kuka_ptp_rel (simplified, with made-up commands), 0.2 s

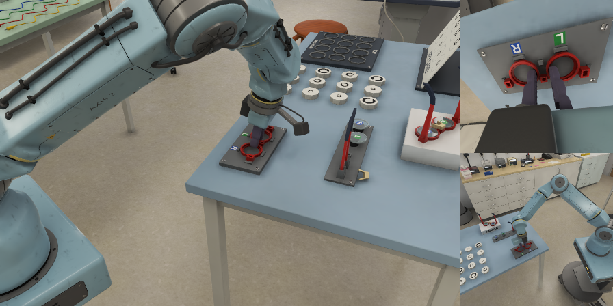R joints 42 55 48 97 -52 61 -110, 575 -75 28, -8 19 -98, 93 38 0, 19. Torso joints 491. Base. Camera 35 -595 534, 54 61 -58, 73 -69 -4

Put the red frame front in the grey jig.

PTP_REL {A1 -0.75, A2 -0.70, A3 -0.87, A4 0.93, A5 -0.95, A6 -1.64, A7 2.00}
GRIP(16.8)
